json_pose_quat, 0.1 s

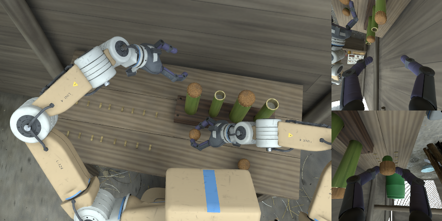R 349 38 952, 12 60 -79, -98 20 0, 32, tips 0 -23 145, 0 25 146. L 479 130 1197, 37 -64 -67, 87 50 0, 67, tips 0 42 146, 0 -41 146. Base. Camera -6 85 2091, 35 6 -94, 17 -99 0
{"right": {"position": [0.349, 0.038, 0.952], "rotation": [0.251, -0.598, 0.733, 0.206], "gripper": 0.032, "thumb": [0.000, -0.023, 0.145], "index": [0.000, 0.025, 0.146]}, "left": {"position": [0.479, 0.130, 1.197], "rotation": [0.352, 0.457, 0.791, -0.204], "gripper": 0.067, "thumb": [0.000, 0.042, 0.146], "index": [0.000, -0.041, 0.146]}, "base": [0.000, 0.000, 0.000]}

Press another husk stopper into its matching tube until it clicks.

{"right": {"position": [0.388, 0.020, 0.994], "rotation": [0.262, -0.555, 0.766, 0.191], "gripper": 0.017, "thumb": [0.000, 0.008, 0.130], "index": [0.000, -0.021, 0.120]}, "left": {"rotation": [0.352, 0.458, 0.791, -0.203], "thumb": [0.000, 0.042, 0.145], "index": [0.000, -0.042, 0.146]}}
